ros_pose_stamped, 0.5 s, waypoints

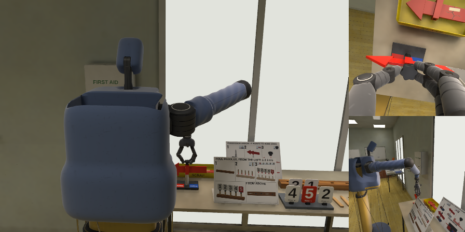R 730 -269 201, 0 0 -100, 13 -99 0, 29, tips 0 -25 175, 15 26 177, -15 28 178. Base. Camera -1218 -273 1040, 97 5 -25, 5 -100 1
pose: {position: {x: 0.7300, y: -0.2695, z: 0.2014}, orientation: {x: 0.998, y: 0.066, z: 0.002, w: 0.001}}
gripper: {position: 0.0292}
thumb: {thumb_x: 0.0000, thumb_y: -0.0248, thumb_z: 0.1751}
index: {index_x: 0.0152, index_y: 0.0259, index_z: 0.1775}
middle: {middle_x: -0.0152, middle_y: 0.0278, middle_z: 0.1778}
base: {forward: 0.0000, left: 0.0000, turn_left: 0.000}

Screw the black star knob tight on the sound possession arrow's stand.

pose: {position: {x: 0.7316, y: -0.2703, z: 0.2020}, orientation: {x: 0.910, y: -0.415, z: 0.000, w: 0.002}}
gripper: {position: 0.0147}
thumb: {thumb_x: 0.0000, thumb_y: -0.0155, thumb_z: 0.1723}
index: {index_x: 0.0152, index_y: 0.0166, index_z: 0.1753}
middle: {middle_x: -0.0152, middle_y: 0.0164, middle_z: 0.1750}
base: {forward: 0.0002, left: 0.0003, turn_left: 0.000}
